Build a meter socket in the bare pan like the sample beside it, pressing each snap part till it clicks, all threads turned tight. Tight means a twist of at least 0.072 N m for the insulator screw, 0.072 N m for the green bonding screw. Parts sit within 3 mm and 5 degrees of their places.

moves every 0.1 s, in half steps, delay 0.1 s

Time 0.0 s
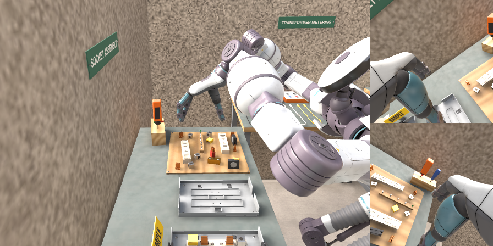C524 R551618621501600501400500509119t521486652i530630654m506630655e646625685 L512609504501600500600499491119t521514652i530370654m506370654e563591395

hold
R500496500 L500496500
R500488500e496498499 L500488500e489512506
R502478499e493492498 L502476499e485514512
R502468499e490484497 L502468499e484510514
R502458499500500500500e484482495 L502460499e486500515
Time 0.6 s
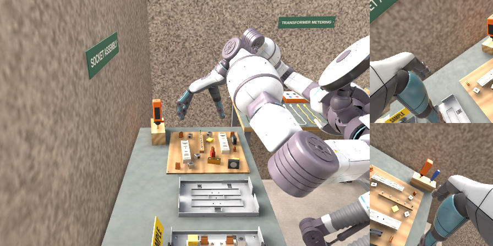C524 R551616621500600501400500509119t521486652i530630654m506630655e645624685 L512607505500600500600500491119t521514652i530370654m506370654e561593396

R500448500e481476494 L500448500e487488517
R500450500e485468494 L501448502e491480516
R500454500e492466496 L500454500e495478510
R500454500e494464496 L500456500e497476510
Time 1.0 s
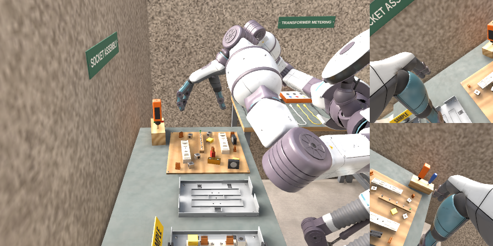C524 R551606621500600501400500509119t521486652i530630654m506630655e642619684 L513597504500600500600500491119t521514652i530370654m506370654e559591399

R500454500e497462497 L500454500501500502500e497472510
R500450500e494460496 L501450502e497468510
R500450500e497458497 L500450500e499468509
R500450500e497458497 L500450500e499466509
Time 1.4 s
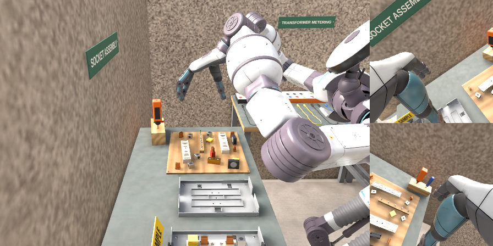C524 R551595621500600501400500509119t521486652i530630654m506630655e640610683 L513586505500600501600501491119t521514652i530370654m506370654e558584401

R500452500501500502500e501456496 L500452500e499464509
R502448499e497456497 L500448500e497462510
R502450499e499456496 L502450499e499464511
R500450500e499454496 L502452499e501464508
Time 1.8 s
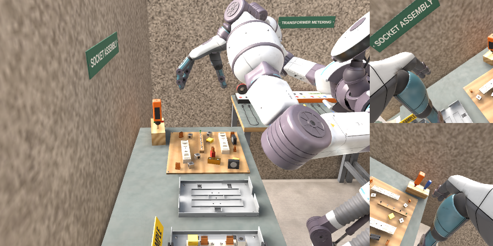C524 R552585621499600501400499509119t521486652i530630654m506630655e640601682 L513576504500600500600500491119t521514652i530370654m506370654e558577403

R500450500e501452496 L502448499e503460509
R500450500e503450497 L500448500e503458509
R502450499e503450497 L500450500e503460509
R500456500e506456498 L500456500e504466507
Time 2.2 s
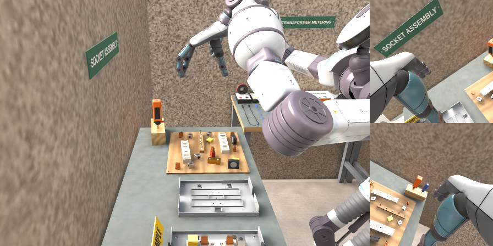C524 R552575621499600501400499509119t521486652i530630654m506630655e640591681 L513566504500600500600500491119t521514652i530370654m506370654e559569404

R500454500e503456497 L500456500e505466509
R500456500e507454496 L500454500499500503500e507464508
R500454500e509452497 L500454500e508464510
R500458500e511452496 L500458500500500500500e510468509
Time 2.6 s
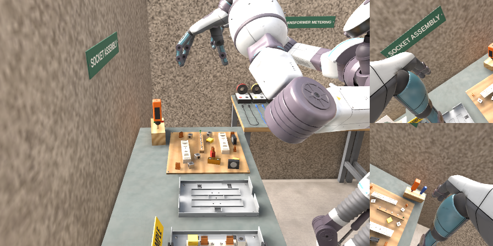C524 R552567621499600501400499509119t521486652i530630654m506630655e641584681 L513558504499600500600501491119t521514652i530370654m506370654e560564406

R498466501e516454497 L498468501e511474509
R497480499e518460498 L496482499499500498500e511482507
R496492499499500498500e512476498 Le506500511
R496502501e501494497 L496506499499500498500
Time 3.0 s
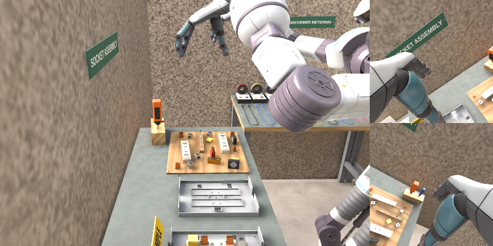C524 R551560621499600501400499509119t521486652i530630654m506630655e643575680 L513551504500600500600500491119t521514652i530370654m506370654e562558407

R496502501 L496504501
hold
hold
hold
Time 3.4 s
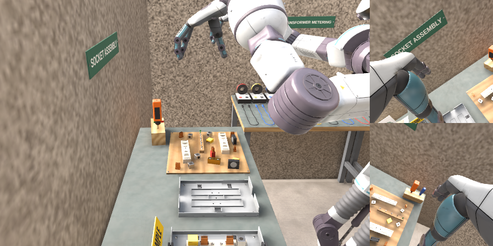C524 R551561621501600501400501509119t521486652i530630654m506630655e644575680 L512552504501600500600499491119t521514652i530370654m506370654e562560408

hold
B497503500
B490511500
B482520499
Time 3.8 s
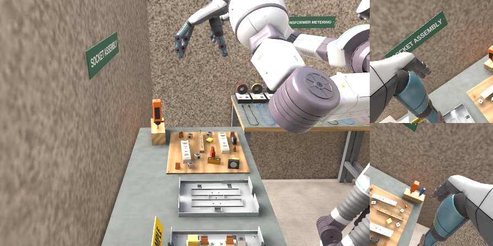C524 R551561620500600500400500509119t521486652i530630654m506630655e645575678 L512552504501600500600499491119t521514652i530370654m506370654e563560407

B476525499
B476525499
B481519500
B490510500
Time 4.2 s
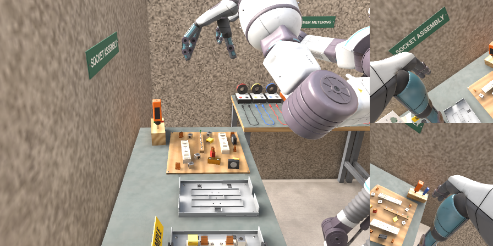C524 R561559609500600501400500509119t521486652i530630654m506630655e653574668 L521551493500600500600500491119t521514652i530370654m506370654e571559397

hold
hold
hold
hold
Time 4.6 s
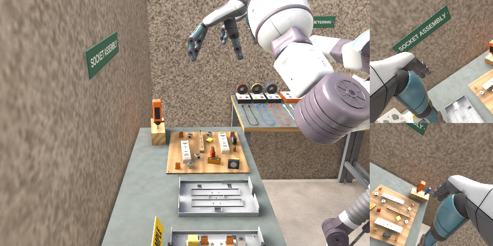C524 R560561610501600501400501509119t521486652i530630654m506630655e654575668 L521552494501600500600499491119t522514652i530370654m506370654e571560397

R509492490
hold
hold
hold
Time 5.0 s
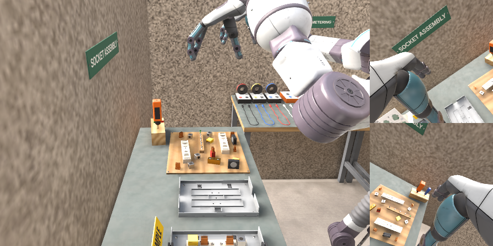C524 R562560608500600501400500509119t521486652i530630654m506630655e654574668 L522551492500600500600500491119t521514652i530370654m506370654e571559396

hold
hold
R503498497 L503498497 E505499
R503498497 E520497
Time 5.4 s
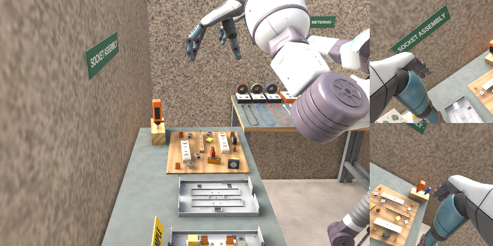C524 R561561609500600501400500509119t521486652i530630654m506630655e654575668 L521552493501600500600499491119t521514652i530370654m506370654e571560397

E536494
E539494
hold
hold
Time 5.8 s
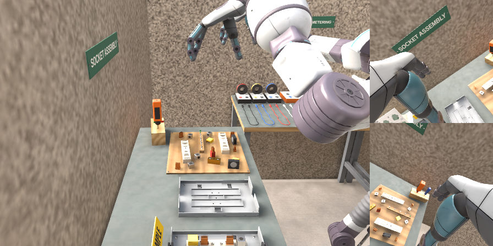C524 R561560609500600501400500509119t521486652i530630654m506630655e654575668 L522552492500600500600500491119t521514652i530370654m506370654e571560396

hold
hold
hold
hold
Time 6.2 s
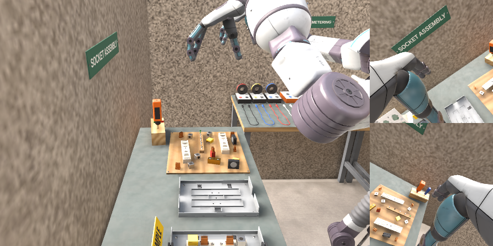C524 R561560609500600501400500509119t521486652i530630654m506630655e654575668 L522552492500600500600500491119t521514652i530370654m506370654e571560396

hold
hold
Ri501500500 L500500500
Ri502500500m502500500
Ri503500500m503500500
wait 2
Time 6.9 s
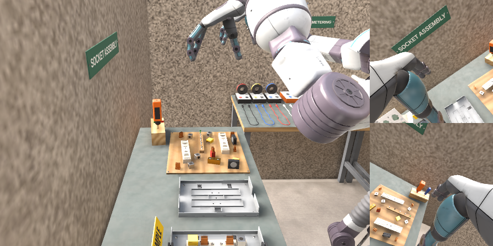C524 R561560609500600501400500509119t521486652i532629654m507630655e654575668 L522552492500600500600500491119t521514652i530370654m506370654e571560396

hold
Ri501500500
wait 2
R500502498498500500500
R497504492496500499500
R494508487491502497500
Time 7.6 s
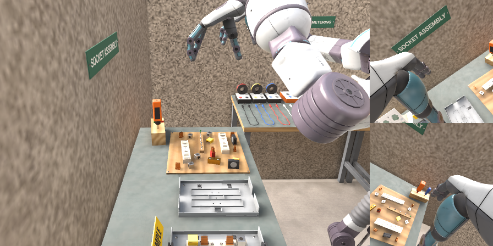C524 R561561608500600499400500509119t521486652i534629654m509630655e654575668 L522552493500600500600500491119t521514652i530370654m506370654e571560396

R492510479487502498500e498502498
R489514474483504497500e502502502
R490516467479504496500e500502500
R487518462475504494500e496506499
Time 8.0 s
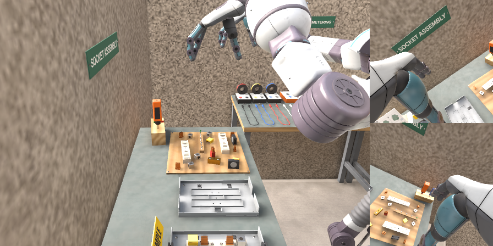C524 R559563604502600491401503511119t521486652i534629654m509630655e653575668 L522552493500600500600500491119t521514652i530370654m506370654e571559396

R486518456470506493500e496510499
R485520450466508492500e498508498
R484524446464510490500e498510498
R485522442459512487500e498510498
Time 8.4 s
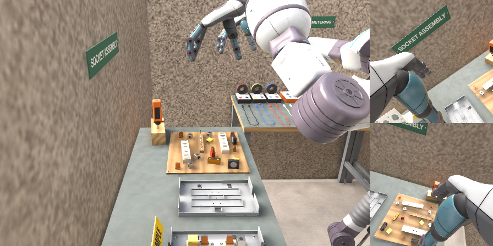C524 R556567592507594467402512514119t521486652i534629654m509630655e652577667 L522551493500600500600500491119t521514652i530370654m506370654e571559396

R485522438454514484500e495512497
R484518434452516480500e493512497
R484514432447518477500e495512497
R483516430444520471500e495514497
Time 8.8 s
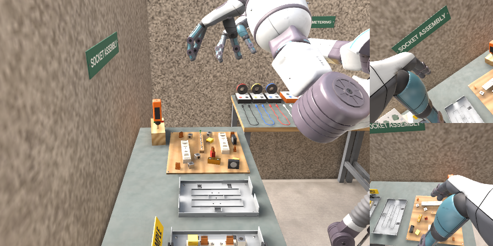C524 R554570579513580442406528518119t521486652i534629654m509630655e651579666 L522551493500600500600500491119t521514652i530370654m506370654e571559396

R480510433441524468500e495514497
R478508435440526462500e493516495
R475506440437528456500e493518495
R472502444436530451500e493518495
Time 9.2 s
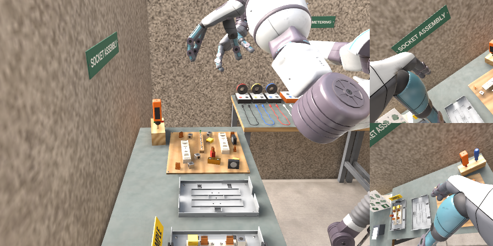C524 R549570563515542410421560514119t521486652i534629654m509630655e649583665 L522551493500600500600500491119t521514652i530370654m506370654e571559396

R467506451435532445500e495520495
R462504458434534441500e495520495
R455506465433536435500e497520494
R449512475434536429500e495522495
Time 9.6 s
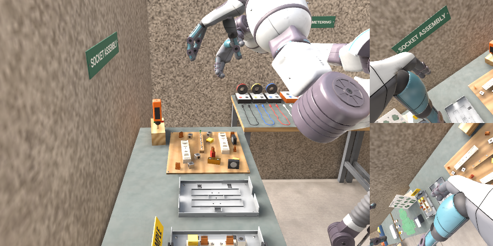C524 R543569554503500400449586499119t521486652i534629654m509630655e648585664 L522551493500600500600500491119t521514652i530370654m506370654e571559396

R442516484434536425500e495522495
R437524491433536421500e495522495
R436532497432536415500e495522493
R435534500429534411500e493520493
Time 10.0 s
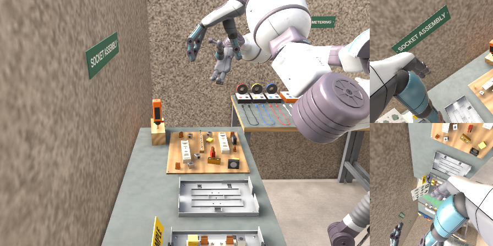C524 R529571551468463413494593463119t521486652i534629654m509630655e646590663 L522552492500600500600500491119t521514652i530370654m506370654e571560396

R435540502429532409500e490518492
R437544499426530406500e486516490
R442540494426528404500e482510489
R450540483426524404500e476506488
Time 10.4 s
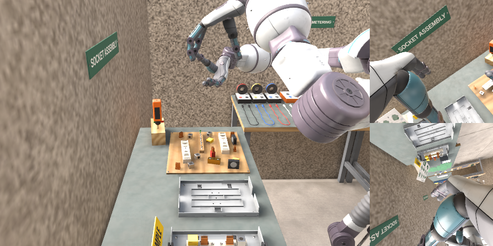C524 R513580553421465450533545417119t521486652i534629654m509630655e643594661 L522551493500600500600500491119t521514652i530370654m506370654e571559396

R459534473426520408500e472500489
R469528465431518413500e469494487
R478528459436514416500e469490487
R488528453440512417500
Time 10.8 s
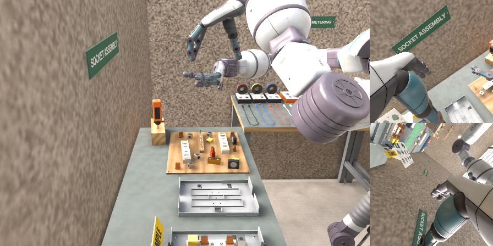C524 R505588547404502471528480406119t521486652i534629654m509630655e637594658 L522551493500600500600500491119t521514652i530370654m506370654e571560396

R495532450442512417500
R505540446446512416500
R510548445451512417500
R517550448456514416500
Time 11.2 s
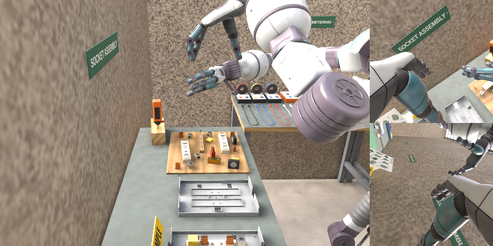C524 R506598537416545470495438422119t521486652i534629654m509630655e630590655 L522552493500600500600500491119t521514652i530370654m506370654e571560396

R522556453461516418500e471476487
R528560464467520419500
R531564478473524419500
R528556497483528426500e483472495
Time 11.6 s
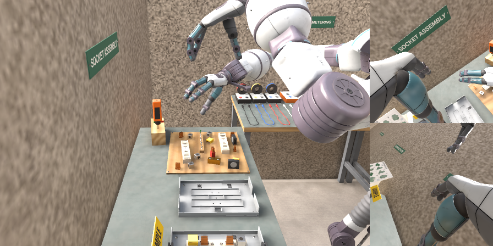C524 R511609530442574465454435439119t521486652i534629654m509630655e626587653 L522552492500600500600500491119t521514652i530370654m506370654e571559396

R522550518493532436500e487470498
R517540536501532449500e494472501
R511530549507530460500
R508522557510528468500
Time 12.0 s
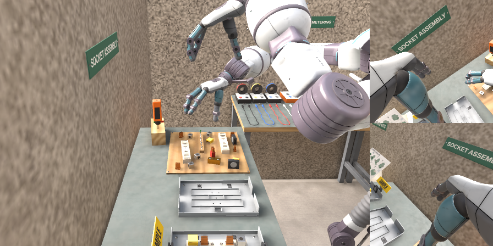C524 R517621536472592471418462458119t521486652i534629654m509630655e624581653 L522552492500600500600500491119t521514652i530370654m506370654e571560396

R507518562513528471500
R505514564514526475500
R505508564515524479500
R507504562515522483500
